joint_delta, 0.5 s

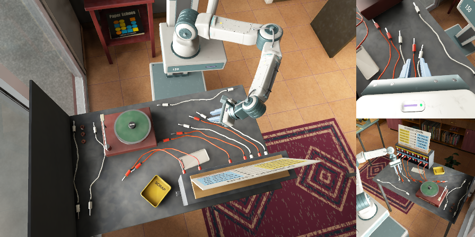R joints -67 78 -89 98 43 83 85, 510 60 71, -22 -53 -82, -92 39 0, 23. Torso joints 393. Camera 882 -194 1020, -37 9 -93, 12 99 5

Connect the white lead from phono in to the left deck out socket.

R548512509506513561600500
